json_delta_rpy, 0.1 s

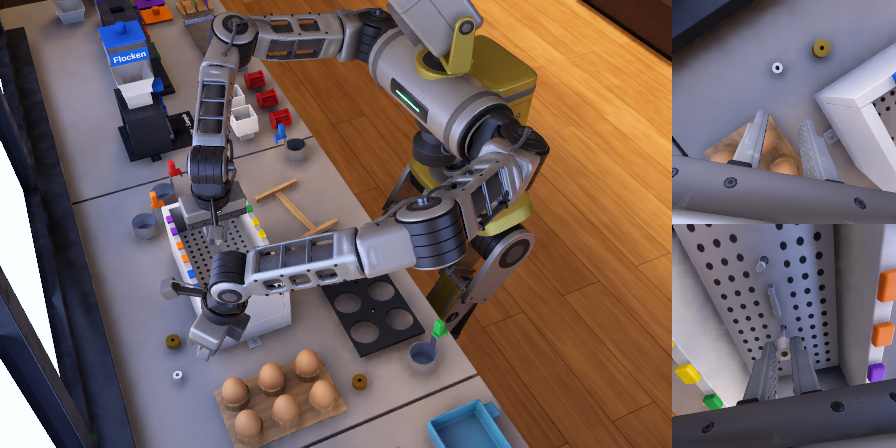R 490 -64 116, -2 -18 -98, 100 -9 0, 15. L 597 166 122, 20 -24 -95, -77 -64 0, 32. Base. Camera 736 839 1070, -34 -61 -71, -87 49 0

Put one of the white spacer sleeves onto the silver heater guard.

{"right": {"position": {"x": -0.1, "y": 0.0, "z": -2.2}, "grip": 0.00}}
